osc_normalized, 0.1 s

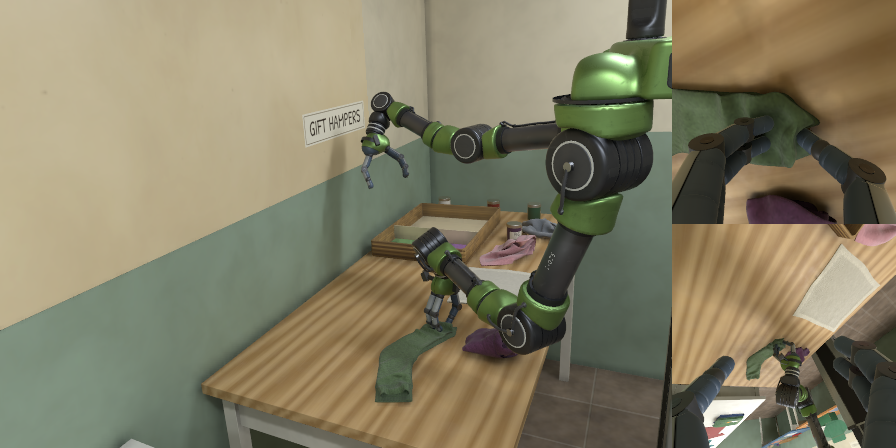R 713 -335 1133, -42 22 -88, -76 -61 21, 100, tips 0 -59 146, 12 57 147, -12 58 147. L 456 -75 800, 8 14 -99, -44 -89 -16, 24, tips 0 21 145, 12 -19 147, -12 -20 146. Base. Camera 20 1164 1500, 49 -82 -29, -87 -49 -8

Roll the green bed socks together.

[0.000, 0.000, 0.000, 0.000, 0.000, 0.000, -0.59, 0.000, 0.000, 0.000, 0.000, 0.000, 0.000, 0.000, 0.000, 0.000, 0.003, 0.008, -0.006, 0.028, -0.008, 0.000, 0.75, 0.000, -0.006, 0.000, 0.000, 0.009, 0.000, 0.000, 0.007, 0.000, 0.000, 0.000, 0.000]
